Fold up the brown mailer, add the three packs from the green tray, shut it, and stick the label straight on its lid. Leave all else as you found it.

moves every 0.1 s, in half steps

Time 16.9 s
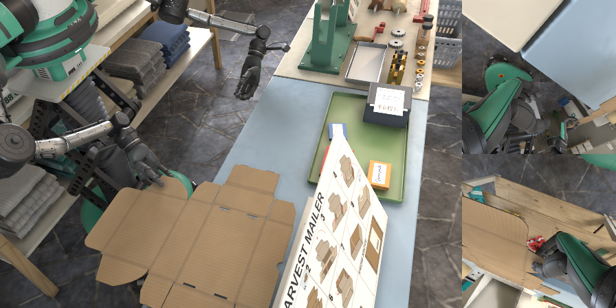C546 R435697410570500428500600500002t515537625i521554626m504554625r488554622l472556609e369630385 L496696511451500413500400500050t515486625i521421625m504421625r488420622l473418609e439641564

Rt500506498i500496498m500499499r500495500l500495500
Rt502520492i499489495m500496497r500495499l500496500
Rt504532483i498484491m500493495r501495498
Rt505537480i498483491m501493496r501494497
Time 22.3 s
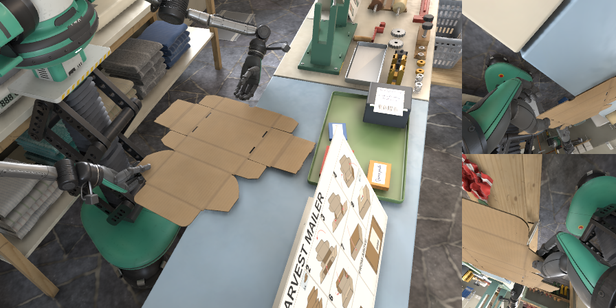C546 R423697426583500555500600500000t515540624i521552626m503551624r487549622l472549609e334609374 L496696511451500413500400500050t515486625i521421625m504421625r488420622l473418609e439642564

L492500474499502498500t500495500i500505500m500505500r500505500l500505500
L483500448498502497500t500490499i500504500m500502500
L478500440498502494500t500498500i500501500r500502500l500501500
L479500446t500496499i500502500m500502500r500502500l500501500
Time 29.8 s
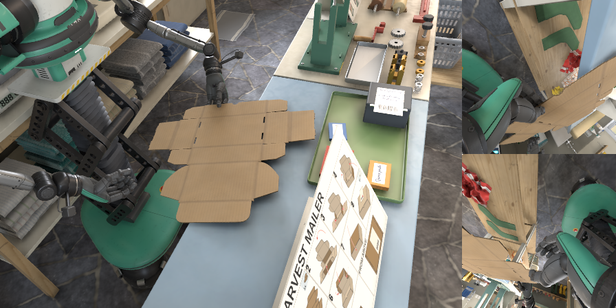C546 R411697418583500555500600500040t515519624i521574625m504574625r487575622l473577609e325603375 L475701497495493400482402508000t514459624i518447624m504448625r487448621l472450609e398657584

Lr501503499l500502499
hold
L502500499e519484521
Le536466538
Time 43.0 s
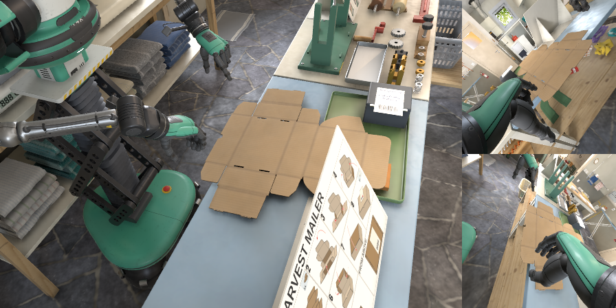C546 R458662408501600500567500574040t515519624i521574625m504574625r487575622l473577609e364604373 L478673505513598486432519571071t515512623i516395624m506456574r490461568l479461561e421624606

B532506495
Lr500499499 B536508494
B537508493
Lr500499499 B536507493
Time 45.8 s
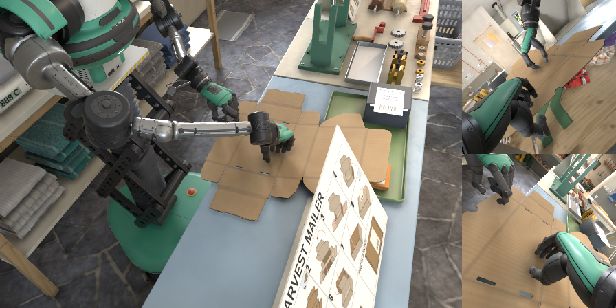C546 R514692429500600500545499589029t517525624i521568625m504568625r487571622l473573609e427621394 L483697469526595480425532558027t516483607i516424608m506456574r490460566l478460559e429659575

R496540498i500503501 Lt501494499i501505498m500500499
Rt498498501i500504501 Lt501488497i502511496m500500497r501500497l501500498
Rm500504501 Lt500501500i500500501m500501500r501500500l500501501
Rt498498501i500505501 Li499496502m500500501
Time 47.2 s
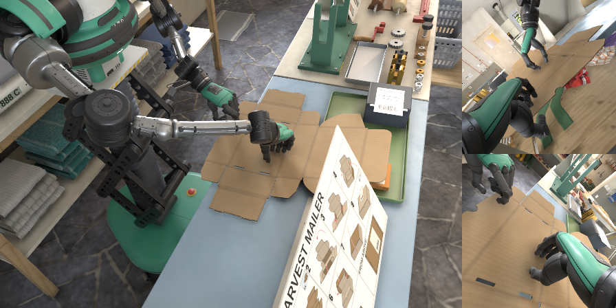C546 R514692429501600500545500589029t516524624i521567625m504568625r487571622l473573609e427621394 L483697469526594480425533558026t516482606i516425608m506456574r490460566l478461560e430659575

R495536496t499503500 L521510491
L527510489
R495534496t499504500i500500501 L529506488e520502490
Rt499508499i500498500m500499500 L527498489501498502500e520502490
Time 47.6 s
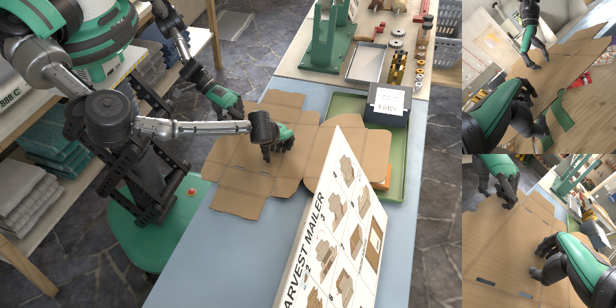C546 R514692429500600500545500589029t516524624i521567624m504569624r487571622l473573609e427621394 L487698467526595480425533558026t516482606i516425608m506456574r490460566l478461560e433660573

Rt500509499i500497500m500498500 L524490492501494502500t500499500
Ri500498500 L521480494504488505500
Rt499507499 L519468498506482508500
Rt499505499i500499500m500501500 L520460497506478511500t500498499
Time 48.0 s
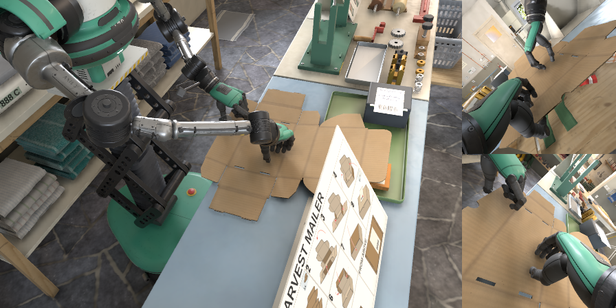C546 R514692429501600500545500589028t516525624i521568625m504567624r487571622l473573609e427621394 L491695466524596485419529552027t517483607i516425608m506456574r490460566l478461560e434662568

Rt499503500i500500501 L526456495506476511500t499498499
Rt499502500i500501500m500502500 L535458493506476511500t499497498
L542462489506478511500
Rt499503500i500501500 L548468484505486506500
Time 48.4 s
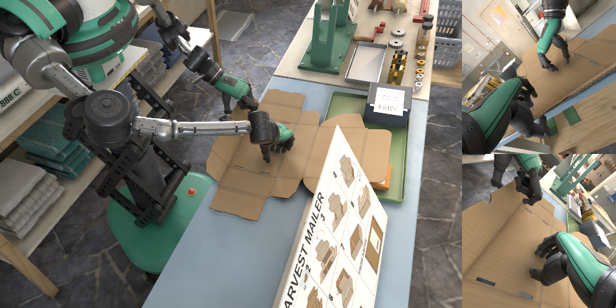C546 R514692429501600500545500589029t516525623i521568624m504569624r487571622l473573609e427621394 L496686465519598492410521538026t517482607i516425608m506456574r490460566l478461560e437665557

Rt499505499i500499500m500499500 L553474480t499497498
Rt500509499i500497500m500498500 L555484480t499497498
Rt500512498i500495500m500497500 L555496480e536492475
L553508480
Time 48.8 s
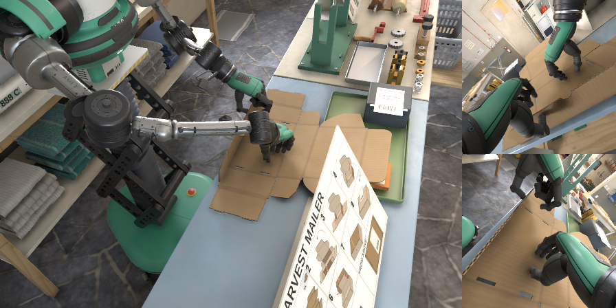C546 R514692429501600500545500589028t516525623i521568624m504568624r487571622l473573609e427621394 L505683462518598493409520536025t517481607i516425608m506456574r490460566l478461560e444664550

Rt500511498i500496500m500499500 L548516481t499498498
Rt500505499i500498500m500501500 L541520484
Rt500498501i500501501m500503501 L532520489t500499499
Rt499495502i500503501 L518498494
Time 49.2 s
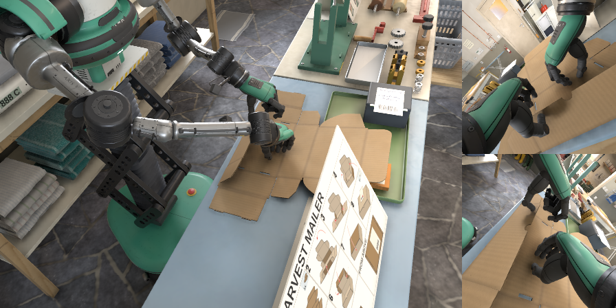C546 R514692429501600501545498589018t516533622i521565624m504566624r487571622l473573609e427622394 L514686459518598493409519536024t516480605i516425608m506456574r490460566l478461560e447663547

Rt499494502m500503501 L500472500
Rt499493502i500504501 L479450509t500501500
Rm500503501 L459438516
Rt499492502 L464456515t500501501
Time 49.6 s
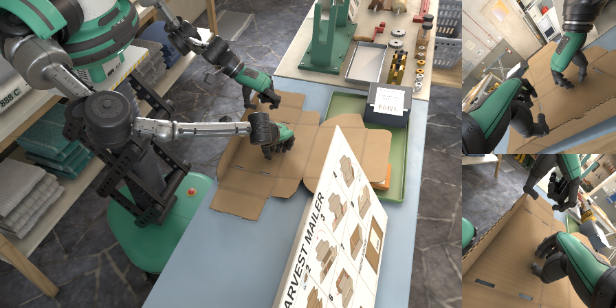C546 R514692429501600501545498589018t516533622i521566624m504567624r487571622l473573609e427622394 L509676461519598493409520536024t517480605i516425608m506456574r490460566l478461560e447663547

L485484506t500501501
Rt499491502
L503502498
hold
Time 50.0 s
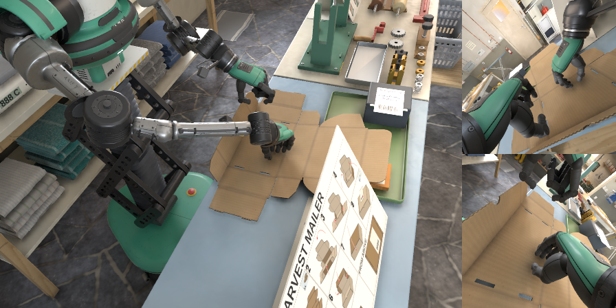C546 R514692429501600501545498589018t516533622i521565624m504567624r487571622l473573609e427622394 L507674462518598493409520536025t516481606i516425608m506456574r490460566l478461560e446663548

R494526492 L501500502501502502500t500503501i500497500
R491490494500504503500t499490502i500505501m500504501l500501500 L497498522502514503500t499509507i499492507
R486450498501512502500t499489502i500506501m500505501r500502500l500502500e476468458 L492496546505528506500t499512513i499486515
R480432507506522498500t500492501i500505501m500504501l500503500e462460446 L485494556505534506500t499512516i499490516
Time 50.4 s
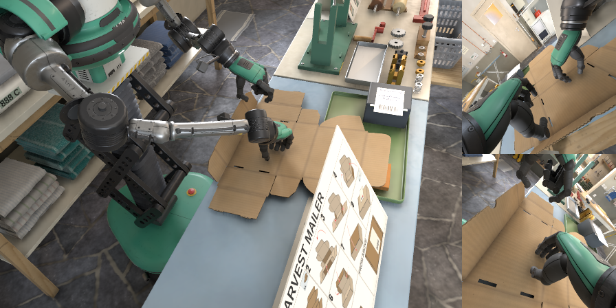C546 R513688429500600501548499587031t515525624i521570625m504570625r487572622l473574609e424619390 L506673467515599493413516546037t516489613i515416616m506456574r490460566l478461560e447662555

R470440513510530497500r500502500 L480490560506534505500t500508511i500496509
R466452515512534496500 L479490559508534507500t502504505i500499503
R468456514512536496500m500501500 L482492556506534508500t500500501i500499501
R470464513512536499500 L485494556506534508500t499500500
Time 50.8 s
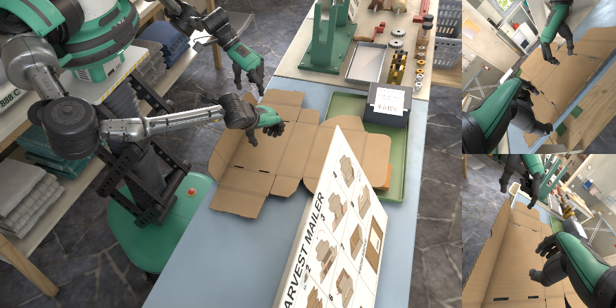C546 R507677432504600508566491575038t515521624i521573625m504573626r487573622l473576609e413613379 L502671478510599495425511565048t517497624i515411625m506456574r490460566l478461560e447656572

R470474513512534499500 L486494558506534508500
R469484516513534498500 L485492559505534506500
R468492517513536498500 L484492558505534506500
R468498517513536498500 L482494556508534507500
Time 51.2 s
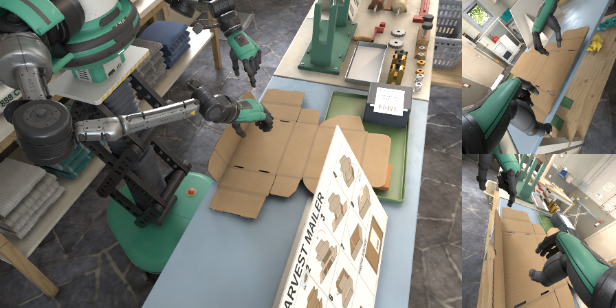C546 R500672436510598515585483551038t515520624i521573625m504573625r487573622l473576609e404609373 L498670492504600497446504584048t515496624i515410625m506456574r490460566l478461560e447645587

R468500517512534496500 L485494554508532507500
R468502517512534496500 L493496533504520505500
R469500516512536499500
R470502513512536499500
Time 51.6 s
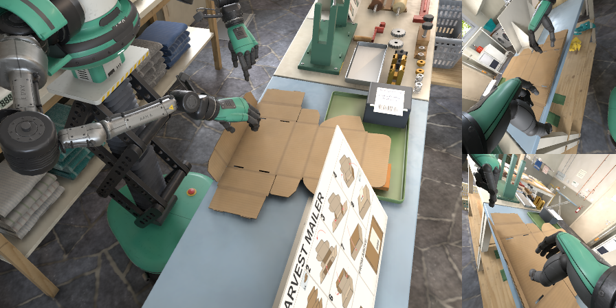C546 R494672439517596520593478529038t515520624i521573625m504573625r487573622l473576609e396615372 L496668500501600500460501592048t515497624i515410626m506456574r490460566l478461560e446638594

R470502513512536496500 L500500500
R469502516512536496500
R470502517510536497500
R470504517510534497500e484530509
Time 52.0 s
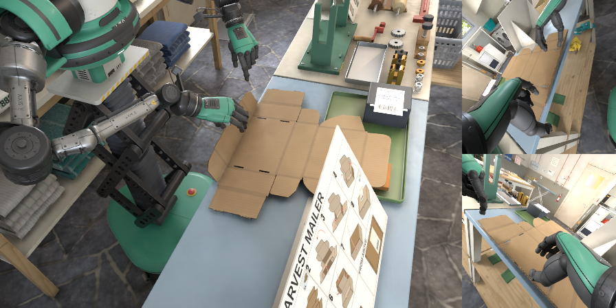C546 R486672443526594523596474497038t515520624i521573625m504573625r487574622l473576609e389623373 L496668500500600500460500592048t515497624i515410626m506456574r490460566l478461560e446638594

R472506516512534496500
R483520510509528496500
R494536505506520498500
R509548498503512500500
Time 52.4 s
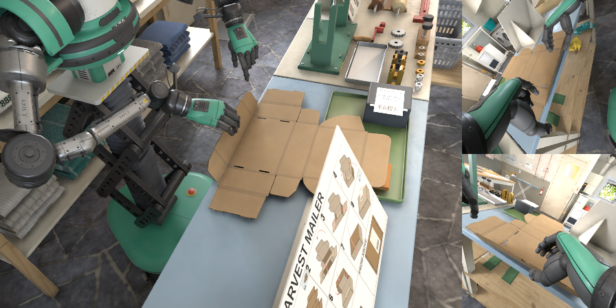C546 R483676445534591523593472475038t515520624i521573625m504573625r487574622l473576609e387630376 L496669500500600500460500592048t515497624i515410626m506456574r490460566l478461560e446638594

R516548495
R512530496
hold
hold
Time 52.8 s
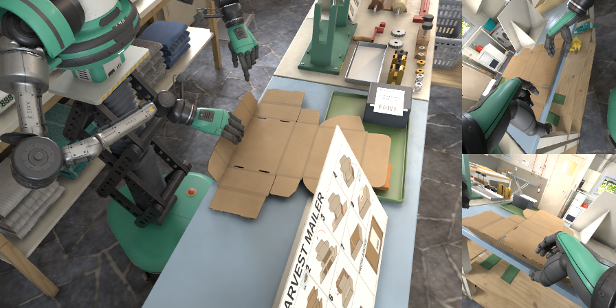C546 R485683444534591523592473473038t515520624i521573625m504573625r487574622l473576609e388633378 L496669500500600500460500592048t515497624i515410626m506456574r490460566l478461560e447638594

hold
hold
hold
L496500501
L494500502
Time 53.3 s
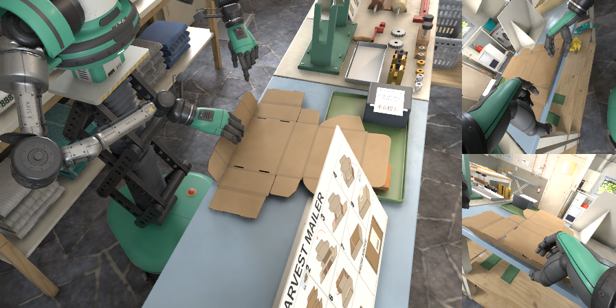C546 R485683444534591523592473473038t515520624i521573625m504573625r487574622l473576609e388633378 L496669500500600500460500592048t515497624i515410626m506456574r490460566l478461560e446638594

hold
L498498501
hold
L500500500
Rt500504500i500495500m500495500r500495500l500496500
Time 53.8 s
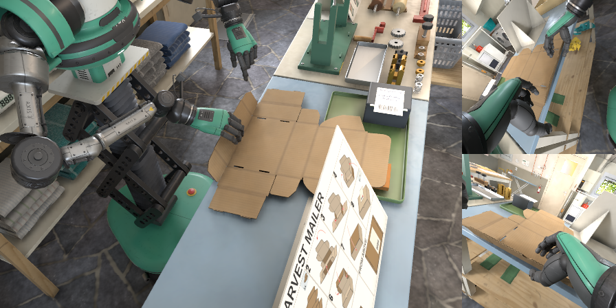C546 R485683444534591523592473473038t515520624i521573625m504573625r487574622l473576609e388633378 L495669500500600500460500592048t515497624i515410626m506456574r490460566l478461560e446638594

Rt500505500l500495500
Ri500495500m500495500r500494500l500495500
Rt500504500i500495500m500495500r500494500l500495500
Rt500503500i500495500m500495500r500494500l500495500
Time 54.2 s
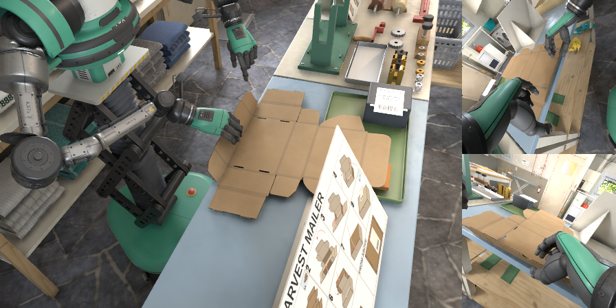C546 R485683444534591523592473473026t515526624i521566626m504566626r487566622l472569609e388633378 L495669500500600500460500592048t515497624i515410626m506456574r490460566l478461560e446638594

Rt500504500i500495500m500495500r500494500l500495500
Rt500504500i500494500m500495500r500494500l500495500
Rt500504500i500495500m500495500r500494500l500495500
Rt500504500i500494500m500494500r500494500l500495500
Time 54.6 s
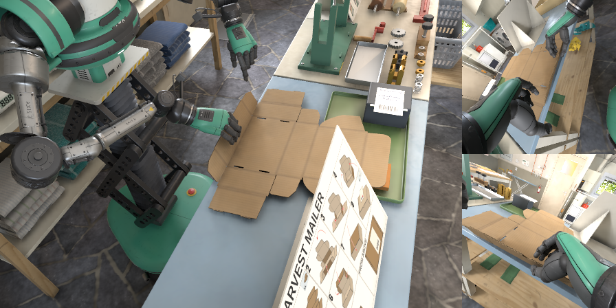C546 R485683444534591523592473473015t515530624i521559626m504560626r487558622l472563609e388633378 L495669500500600500460500592048t515497624i515410626m506456574r490460566l478461560e446638594

Rt500504500i500494500m500494500r500494500l500495500
Rt500504500i500494500m500494500r500494500l500495500
Rt500505500i500494500m500494500l500495500
Rt500502499i500498499m500499499r501496500l500493500
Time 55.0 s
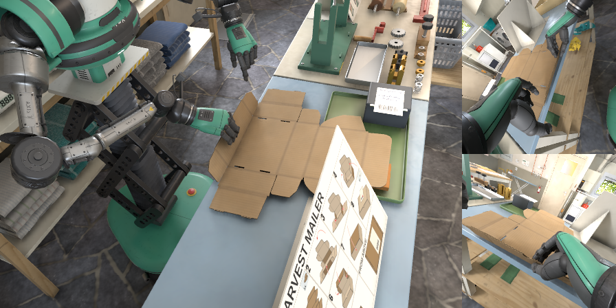C546 R485683444534591523592473473005t515534624i521554626m504554626r487552622l472557609e388633378 L495669500500600500460500592048t515497624i515410626m506456574r490460566l478461560e446638594

Rt501511496i500494497m500498498l500494500
Rt502522491i499489494m500496497
Rt504532484i499483492m500492496r501494497
Ri499484492
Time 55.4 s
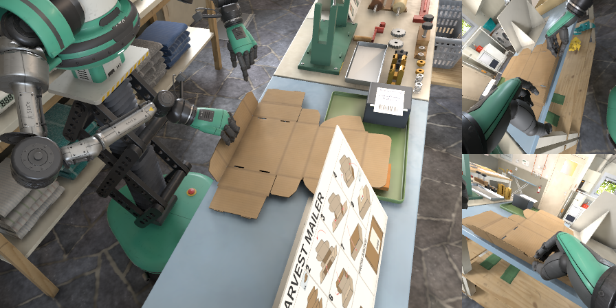C546 R485683444534591523592472473000t516539623i520551625m504551624r488550622l472551609e388633378 L495669500500600500460500592048t515497624i515410626m506456574r490460566l478461560e446638594

Rt504530485i499482491m501492496r501493497l500498500
Rr501494497
R502500499
R511498492
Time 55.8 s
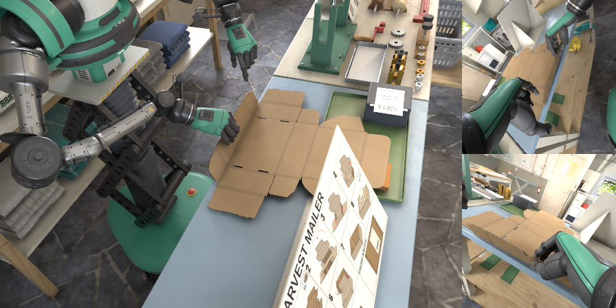C546 R485683444534591523592472473000t517539623i523551625m505551624r488549621l472550609e388633378 L495669500500600500460500592048t515497624i515410626m506456574r490460566l478461560e446638594

R520496483
R523500480
R522504483e510492497
R513502490
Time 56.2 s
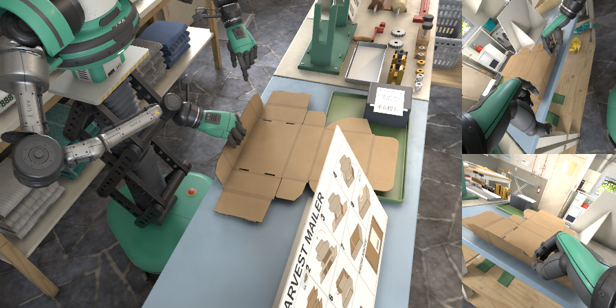C546 R490683440534591523592472473000t517539623i523551625m505551624r488549621l472550609e389632377 L495669500500600500460500592048t515497624i515410626m506456574r490460566l478461560e446638594

hold
hold
R502506496503502508500 L508530494
R504508492506502515500 L516560488
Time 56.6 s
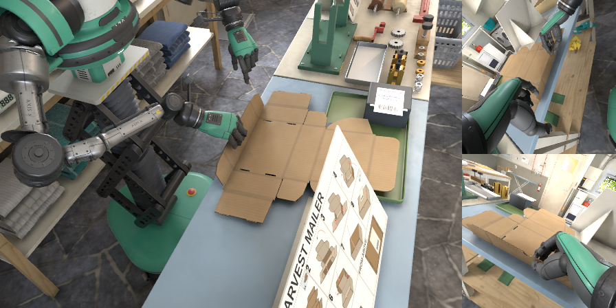C546 R490683440531592525593476472000t517539623i523551625m505551624r488549621l472550609e390631377 L496673499500600500460500592048t515497624i515410626m506456574r490460566l478461560e446639594

R510508490506500518500 L518570484500502500500
R514508489506500518500 L518564487
R516506488507502520500 L511540492
R516508488506502518500 L505514496
